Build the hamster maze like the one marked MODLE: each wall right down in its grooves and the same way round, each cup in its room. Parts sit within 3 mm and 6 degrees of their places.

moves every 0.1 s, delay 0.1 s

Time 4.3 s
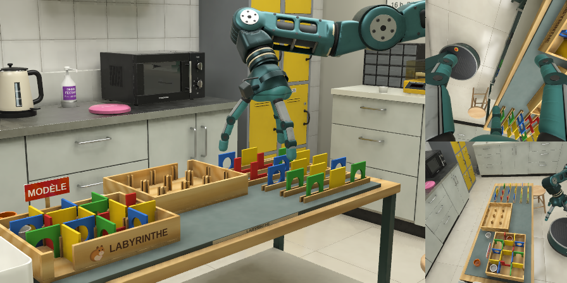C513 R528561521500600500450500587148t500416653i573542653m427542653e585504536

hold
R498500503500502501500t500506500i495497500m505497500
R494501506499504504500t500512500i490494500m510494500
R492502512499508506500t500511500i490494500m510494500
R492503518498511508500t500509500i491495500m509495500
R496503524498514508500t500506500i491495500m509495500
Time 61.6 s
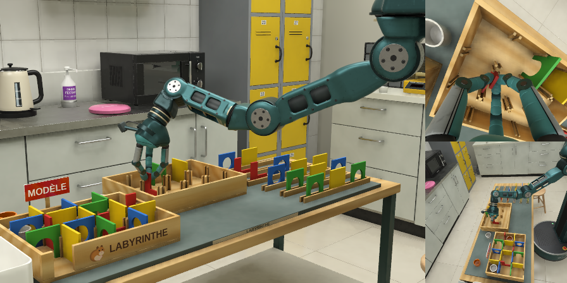C513 R458603618488598513574500567002t500487653i506504651m494504652e536558594

R501479500m516489488
R500467500i484489488m516489488
R502459502i484489489m516489489
R509456508500502500500i484489489m516489489
R518461517500505499500i484489489m515489489
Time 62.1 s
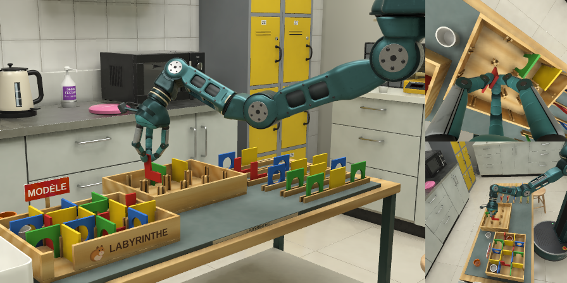C513 R459586620488598513575500566002t500487653i506504651m494504652e534553596

R528474527500508499500i484489489m515488489
R536488533500509500500i484488488m515488488
R539496536500510500500i485488488m515488488
R539497537500510500500i485488488m515488488
R539497536499510499500i485488489m514488489
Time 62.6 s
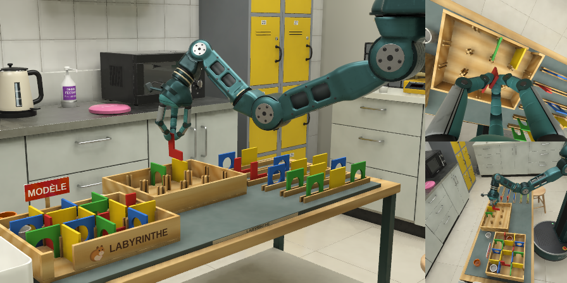C513 R477578637490598515585501553002t500487653i506503651m494503652e542558605

R539497536500510499500i485488489m514488489
R539496536500510499500i485487489m514487489
R539496536500510500500i485487488m514487489
R539496536500510500500i485487488m513487489
R539497537500510499500i485487488m513487489
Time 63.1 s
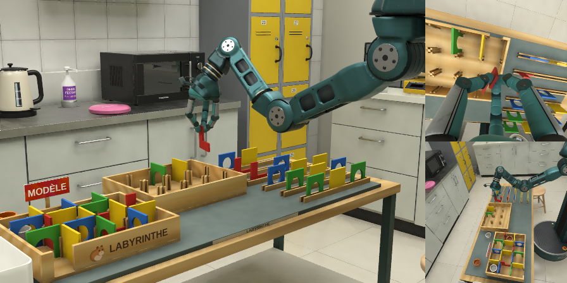C513 R496576654493598516593501538002t500487653i506504651m494503652e551561614

R539497537500510499500i486486488m513487489
R539496536500510500500t500520489i486486488m513486489
R539496536500510500500i486486488m513486489
R539496536501510500500i486486488m512486489
R538496536501510500500i486486488m512486489
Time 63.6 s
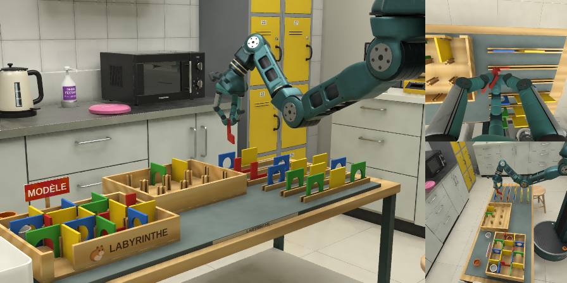C513 R520574676496599517598500518002t500487653i506503651m494504652e565559626

R538496536500510499500i486486488m512486489
R539496537500511499500t500519490i482490487m518489487
R539496536500510500500
R539496536501510500500
R538496536501510500500
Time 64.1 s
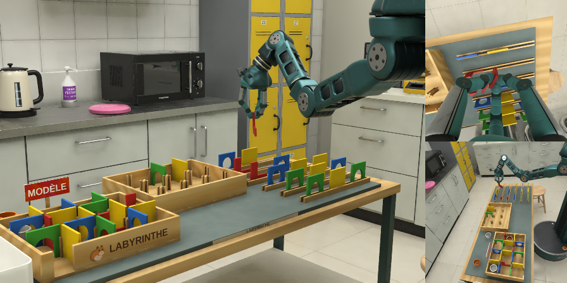C513 R538572694500599517600500501002t500487653i506503651m494503652e575554633

R536497533501509500500
R532497529500508500500
R524497523500507500500
R517498516501505500500
R509499508
